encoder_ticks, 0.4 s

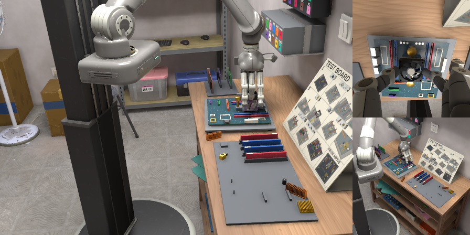R joints -65 49 -39 110 38 45 57, 481 286 105, 0 0 -100, 29 -96 0, 53, tips 0 -40 175, 30 103 174, 0 37 177, -30 96 175. Torso joints 879. Base. Camera 713 -1104 717, -33 83 -46, 94 34 -7
1305,2611,1609,3299,2477,2561,2700,53,0,-40,175,30,103,174,0,37,177,-30,96,175,879,0,0,2048

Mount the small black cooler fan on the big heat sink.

1311,2622,1620,3298,2492,2548,2697,39,0,-17,170,30,108,170,0,6,167,-30,95,176,879,0,0,2048
